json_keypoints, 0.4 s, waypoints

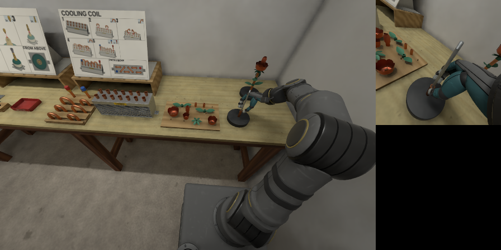R 493 -59 80, -11 36 -93, 95 30 0, 22, tips 12 22 105, 20 56 106, 6 57 106. Camera 14 164 547, 61 5 -79, 8 -100 0
{"arm": {"points": [506.2, -102.0, 191.3, 472.8, -65.3, 80.0, 512.9, -52.7, 80.0], "thumb": [12.3, 21.9, 104.9], "index": [19.7, 56.4, 105.5], "middle": [5.9, 56.7, 105.5]}}

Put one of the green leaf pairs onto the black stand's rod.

{"arm": {"points": [506.6, -99.7, 305.5, 473.4, -63.0, 194.2, 513.6, -50.6, 194.2], "thumb": [12.4, 22.9, 104.9], "index": [19.7, 56.3, 105.5], "middle": [5.8, 56.7, 105.5]}}
